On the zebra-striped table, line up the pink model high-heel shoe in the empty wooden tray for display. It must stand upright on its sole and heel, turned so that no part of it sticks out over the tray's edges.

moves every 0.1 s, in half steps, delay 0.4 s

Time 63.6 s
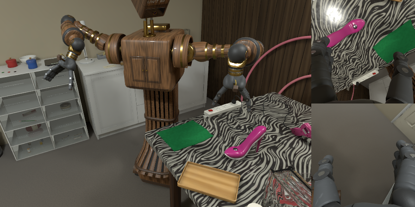C527 R363608537457573447410471533126t500425645i523574647m500574647r477574647e354546644 L579619475500600500405500533126t500576645i523426647m500426647r477426647e624578546

hold
R500496500 L500496500
R500490500e500490500 L500490500e500490500
R499480502e498484499 L499480502e501492498
R500472500e498474499 L500472500e501480498
R502464501e500462500 L502464501e500460500
R502454501e504452500 L500454500e498440504
R500446500e508444502 L499446502e499424506
R499450502e506448501 L499450502e498434504
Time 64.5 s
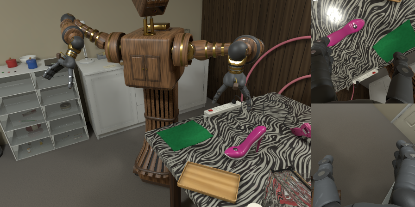C527 R363604537457573447410471533126t500425645i523574647m500574647r477574647e354542644 L579615475500600500405500533126t500576645i523426647m500426647r477426647e624574546

R499456502e502458501 L500456500e499454502
R500460500e500462500 L501460498e500460500
R501458498e500458500 L501458498e500456500
R500458500e500458500 L500458500e500456500
R499460502e498460499 L499460502e500462500
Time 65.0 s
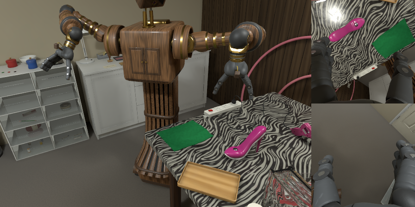C527 R363591537457573447410471533126t500425645i523574647m500574647r477574647e355528645 L579603476500600500405500533126t500576645i523426647m500426647r477426647e624558547

R499458502e500460500 L499458502e500458500
R500458500e500460500 L500458500e500460500
R500462500e498462499 L500462500e501466498
R500460500e500460500 L500460500e500460500
R500460500e500460500 L500458500e500458500
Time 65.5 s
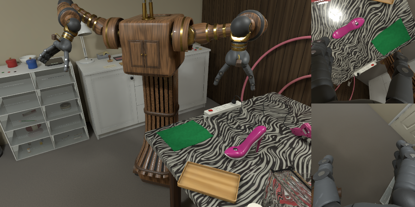C527 R363578537457573447410471533126t500425645i523574647m500574647r477574647e355517645 L579590475500600500405500533126t500576645i523426647m500426647r477426647e624547547

R500458500e500458500 L500458500e500456500
R502458501e500458500 L500458500e500458500
R500456500e500458500 L500456500e500458500
R500458500e498460499 L500458500e501464498
R500458500e498460499 L500458500e500462500
